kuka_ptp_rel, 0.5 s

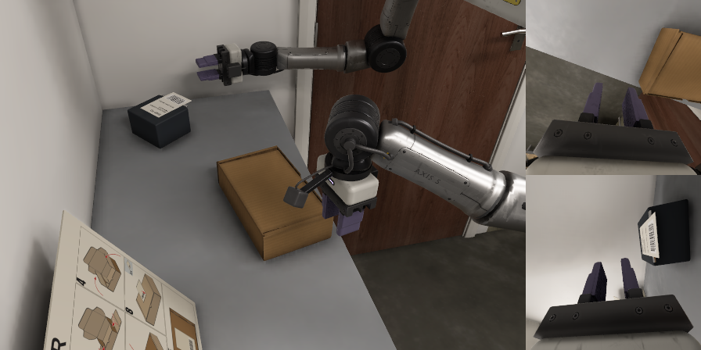R joints -3 10 20 90 99 -21 2, 526 -423 154, 100 2 0, 0 0 -100, 26. L joints 19 24 -26 109 32 -113 39, 447 216 162, 1 1 -100, 9 -100 -1, 34. Torso joints 592. Base. Camera 743 689 686, -25 -74 -62, -94 33 -1

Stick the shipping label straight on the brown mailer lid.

R: PTP_REL {A1 5.49, A2 -6.64, A3 8.28, A4 -13.74, A5 9.41, A6 -10.56, A7 -20.81}
